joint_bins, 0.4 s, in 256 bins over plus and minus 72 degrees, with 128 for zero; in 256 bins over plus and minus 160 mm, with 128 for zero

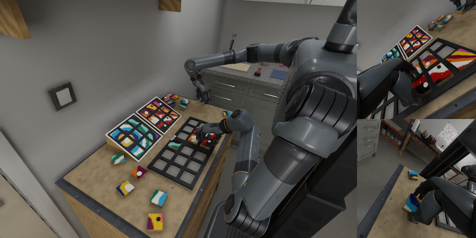R joints 53 57 -62 80 102 -105 -134, 504 -305 80, 1 -1 -100, -98 20 -1, 45, tips 17 15 123, 26 77 125, 6 76 124, -13 41 58. L joints 10 31 -76 125 -26 -90 80, 350 4 53, 9 1 -100, -100 0 -9, 53, tips 17 -12 123, 27 -81 125, 6 -81 125, -14 -43 56. Torso joints 783. Base. Camera 185 631 645, 37 -71 -60, -88 -48 3

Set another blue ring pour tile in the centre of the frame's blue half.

124 123 133 146 135 147 174 82 128 128 128 128 128 128 128 128 129 128 129 127 130 131 145 133 147 123 123 158 128 130 128 128 126 128 128 126 128 128 130 134 128 128 128 128
